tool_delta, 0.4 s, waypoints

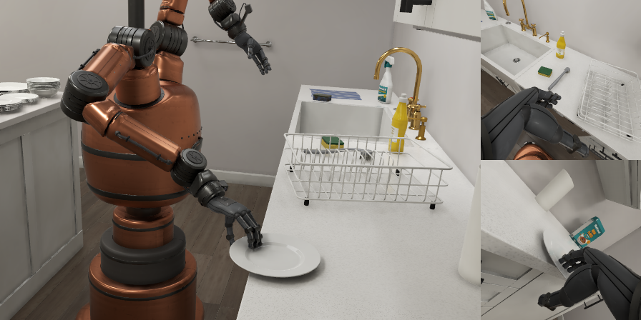R 36 507 1015, 29 93 -23, 70 -37 -61, 63, tips 13 2 104, 18 78 105, 3 77 105, -10 78 102. L 69 177 1629, 27 64 -72, -64 -44 -63, 81, tips 13 10 103, 18 -89 104, 3 -89 105, -11 -90 102. Camera 511, 2 30 95, 100 -5 0

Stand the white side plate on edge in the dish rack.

R498505497494500500496t500502500i500496500m500498501r500498500 L500500500
